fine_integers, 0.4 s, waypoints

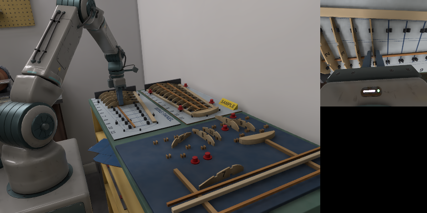R 398 447 27, 0 0 -100, -1 -100 0, 13. Base. Camera 161 -663 387, 34 88 -34, 92 -39 -7
39832,44682,2717,31413,-89,-17,1281,0,0,0

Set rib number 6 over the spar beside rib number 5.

39907,44594,3694,31419,-83,-7,1281,0,0,0
